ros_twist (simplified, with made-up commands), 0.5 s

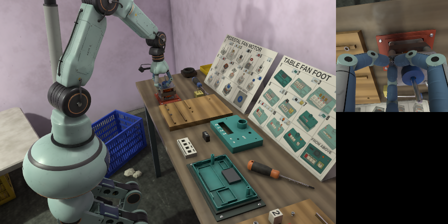R 373 244 84, 0 0 -100, 60 80 0, 11, tips 0 -14 133, 12 6 133, -12 7 134. Base. Camera 107 -934 633, 20 84 -50, 95 -29 -9

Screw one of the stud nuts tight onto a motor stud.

twist: {linear: {x: 0.000, y: 0.000, z: 0.000}, angular: {x: 0.00, y: 0.00, z: -0.42}}
gripper: {position: 0.000}
thumb: {thumb_x: 0.000, thumb_y: 0.015, thumb_z: -0.006}
index: {index_x: -0.016, index_y: -0.009, index_z: -0.008}
middle: {middle_x: 0.019, middle_y: -0.011, middle_z: -0.009}
cmd_vel: {linear: {x: 0.000, y: 0.000}, angular: {z: 0.000}}
